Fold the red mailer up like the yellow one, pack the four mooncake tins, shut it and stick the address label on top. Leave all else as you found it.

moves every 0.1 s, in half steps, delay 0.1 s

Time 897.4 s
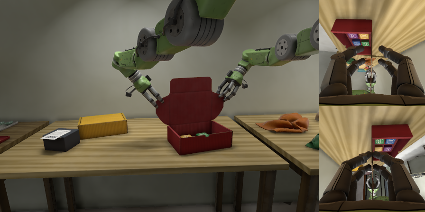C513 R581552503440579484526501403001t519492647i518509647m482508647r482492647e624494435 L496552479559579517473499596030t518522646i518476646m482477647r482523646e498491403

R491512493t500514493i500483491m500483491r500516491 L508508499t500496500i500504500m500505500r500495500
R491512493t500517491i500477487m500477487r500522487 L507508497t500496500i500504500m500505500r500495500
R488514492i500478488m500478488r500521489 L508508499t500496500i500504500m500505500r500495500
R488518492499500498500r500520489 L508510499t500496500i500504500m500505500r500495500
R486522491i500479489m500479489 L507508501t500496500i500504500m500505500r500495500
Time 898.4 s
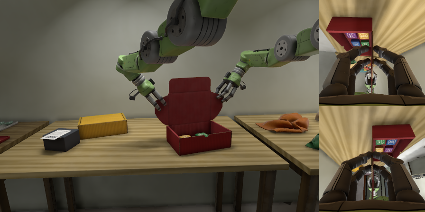C513 R579553503441579486526502403000t518495646i518508646m482507646r482494645e623494435 L500556480559579518472499596007t518509646i518487646m482491647r482510647e500493403

R493522488497502499500 L499500498500498500500t500495500i500504500m500504500
R493522481498516501500 L503502492500484500500t500501500i500504500m500500499
R494522474498530501500 L507502484500470500500i500504500m500500499
R494522468498538501500 L509502479502462499500i500505500
R491522467499540503500 L509500479504460499500i500505500
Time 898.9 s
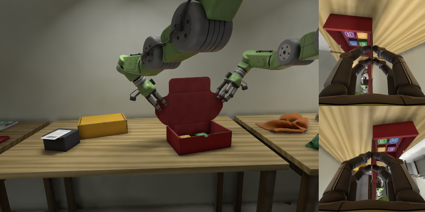C513 R579553501439579495511502401000t518494646i518507645m482507646r482494645e624502425 L500556478556579526458499591002t518510647i518492646m482492647r482510647e505502393

R490522470499538503500 L510500481504462499500t500492497i500507497m500509496r500491496
R492522473499538503500 L511502485502462499500t500485494i500514492m500517492r500483492
R490524476499540503500 L512502487502462499500t500480491i500519489m500523488r500477488
R489524477499540503500 L514502486504462499500i500518489m500523488r500479489
R489524477499538503500 L516502487504460499500
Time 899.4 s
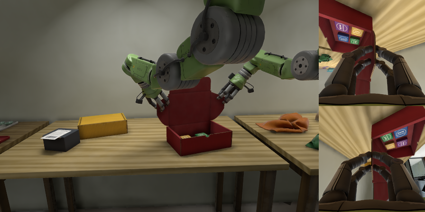C513 R578553495440577519475504403000t518494646i518507645m482507646r482494645e625512405 L503556474542578547429496570000t519509647i518496645m482493646r482507646e515513376

R489524477500538504500 L517502489503460497500t500483491
R487524477500540504500 L518502491505462496500r500480490
R487524477501540504500 L518502491506462498500
R487524479501538504500 L520502492506462498500
R487522479501538504500 L520504492506462498500
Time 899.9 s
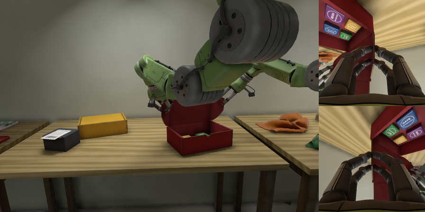C513 R576554490448575542442506419000t518494646i518507645m482507646r482494645e625517388 L506556470523575562408495540000t519509647i518495645m482493646r482507646e525519362

R488522481502538506500 L520504492506462498500
R488522481503538507500 L521504494507462497500
R486524482503538507500 L522506496509462496500
R487526484505538507500 L524508495509462496500
R489526483506538509500 L523510493512464497500
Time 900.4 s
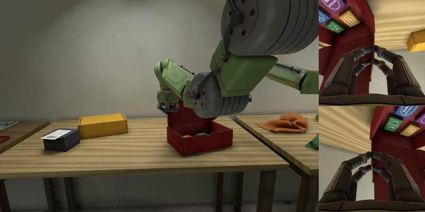C513 R574555486462570561417504444000t518494646i518507645m482507646r482494645e626519376 L510557468501570571400496505000t519508647i518495645m482494646r482507646e532521349

R489526483508538510500 L523510493514464497500
R489528483511536511500 L522514491516464498500
R491530482515534511500 L522516491521468498500
R494534479520528513500 L521520487525472499500
R497538477526524516500 L519524484528476500500
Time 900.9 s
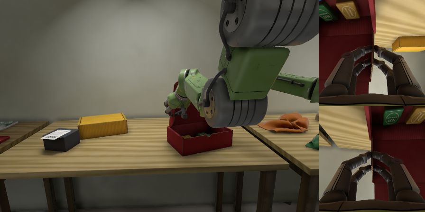C513 R571559480479556580403500476000t518494646i518507646m482507646r482494645e630522368 L515560464476556579405501470000t519508647i518495645m482494646r482507646e534524338

R501542476529516514500 L515530479533484502500
R504544477533508513500 L511534478537492507500
R508546482534500510500 L506538478534500510500
R509544486532492505500 L503538481529508514500
R509534490527484498500 L499534486519516516500
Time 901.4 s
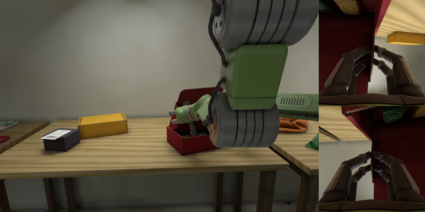C513 R573567474480530593402496481000t518494646i518507646m482507646r482494645e637529362 L518566459468530590406504465000t519508647i518495645m482493646r482506646e533530328

R511524496520480490500 L493524488512522519500
R509518496513482489500 L492520490506518515500
Li500520490m500523487r500481490
L495510498497502503500
Li500522488
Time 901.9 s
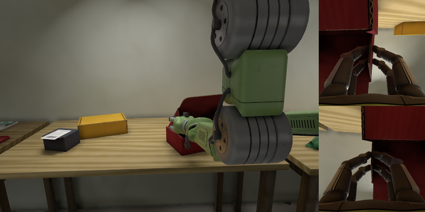C513 R575570473470519593405505468000t518494646i518507646m482506645r482493645e638531358 L517570457477518596403496478000t519506646i518492646m482494646r482507646e535533325

Ri500478488r500521489
hold
L498500501500500500500
hold
R500504500 Lt499487493i500524487
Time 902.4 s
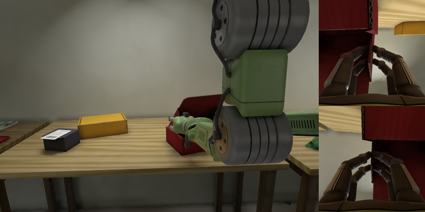C513 R574570473470519593405505468000t518494646i518507646m482506645r482493645e638531358 L517569457478518596403496478000t519506646i518492646m482494646r482507646e535533325

hold
Li501522488
Lt500491495i500516492m500517491r500486493
Lt500497499i500505498m500505498r500496498
Lt500501500i500499500m500499500r500501500
Lt500501500i500499500r500501500
Lt500502500i500498500m500498500r500501500
Lt500502500i500498500m500498500r500502500
Lt500506500i500494500m500493500r500506500
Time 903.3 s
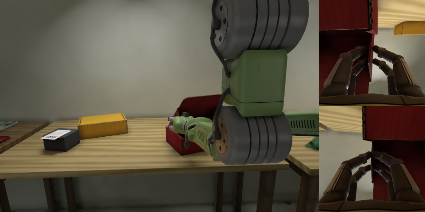C513 R575570473470519593405505468000t518494646i518507646m482507646r482493645e638531358 L517570457478518596403496478003t519509646i518489647m482491646r482509646e535533325

Lt500512500i500489500m500488500r500512500
Lt500517500i500484500m500483500r500517500
Lt500519500i500482500m500481500r500519501
Lt500518500i500481500m500481500r500519501
Li500487500
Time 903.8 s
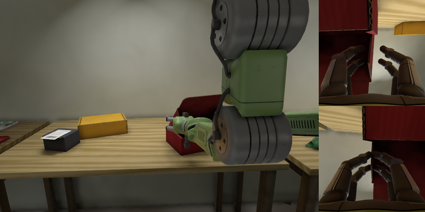C513 R575570473470519593405505468000t518494646i518507646m482507646r482493645e638531358 L517570457478518596403496478046t519531646i518470647m482470647r482530647e535533325

Lt500507500
hold
hold
Rm500480490
L503498490
L514490454497498497500
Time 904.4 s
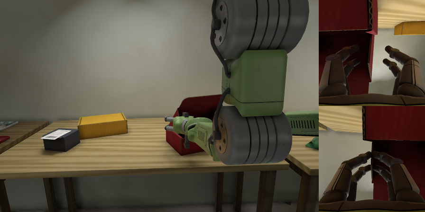C513 R575570473470519593405505468000t518494646i518507646m482507646r482493645e638531358 L517569457478518596403496478060t519538646i518463647m482463646r482538647e535533324

L524480419495494493500
L534462418494488485500
L539448431493484477500
L543444440490480474500
L544444444489478472500
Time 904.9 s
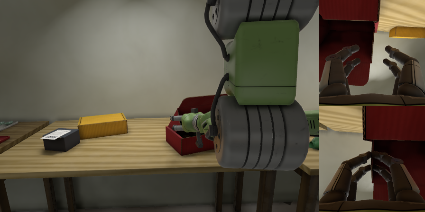C513 R575570473470519593405505468000t518494646i518507646m482507646r482493645e638531358 L525561438471528592405507468060t519538646i518463647m482463646r482538647e524524308

L545444445489478472500
L542442449489478472500
L537444464489478472500
L532448479489476472500
L526450494490474474500
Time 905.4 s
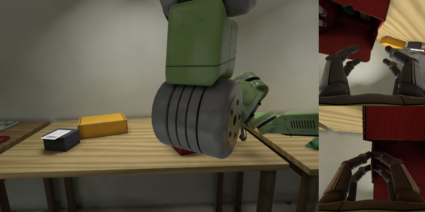C513 R574570473470519593405505468000t518494646i518507646m482507646r482493645e638531358 L535546425463546581418525449060t519538646i518462647m482463646r482538647e512521314

L519452510490474474500
L515454522490474474500
L511458528490472474500
L507460534490472476500
L505460535490474476500
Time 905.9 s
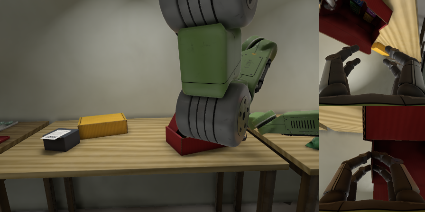C513 R574570473470519593405505468000t518494646i518507646m482507646r482493645e638531358 L540534429458564564444538426060t519538646i518462647m482463646r482538647e526524330

L507460534490474476500
L507464534490474474500
L506470532490474474500
L506476530490474476500
L507484529490476476500
